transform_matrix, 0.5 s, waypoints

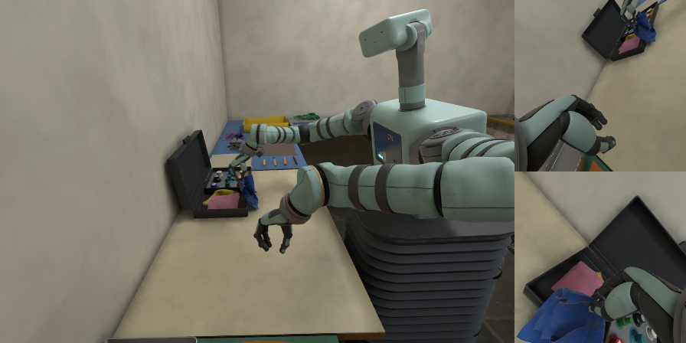R 589 -212 113, -7 0 -100, 100 0 -7, 0, tips 13 31 104, 18 43 105, 3 41 105. L 472 276 162, 0 0 -100, -87 49 0, 22, tips 13 -22 104, 17 -57 105, 4 -57 105. Base. Camera 491 772 548, 3 -93 -38, -100 -1 -4
right matrix: -0.004 0.998 -0.066 0.589 1.000 0.004 0.004 -0.212 0.004 -0.066 -0.998 0.113; gripper: 0.000; thumb: 0.013 0.031 0.104; index: 0.018 0.043 0.105; middle: 0.003 0.041 0.105
left matrix: -0.492 -0.870 -0.001 0.472 -0.870 0.492 0.000 0.276 0.001 0.001 -1.000 0.162; gripper: 0.022; thumb: 0.013 -0.022 0.104; index: 0.017 -0.057 0.105; middle: 0.004 -0.057 0.105
base: 0.000 0.000 0.000

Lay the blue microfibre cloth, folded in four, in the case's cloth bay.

right matrix: -0.006 0.995 -0.102 0.666 1.000 0.007 0.003 -0.207 0.004 -0.102 -0.995 0.084; thumb: 0.019 0.070 0.079; index: 0.015 0.016 0.088; middle: 0.005 0.027 0.096
left matrix: -0.492 -0.870 -0.001 0.472 -0.870 0.492 -0.001 0.275 0.002 0.000 -1.000 0.162; middle: 0.004 -0.057 0.106
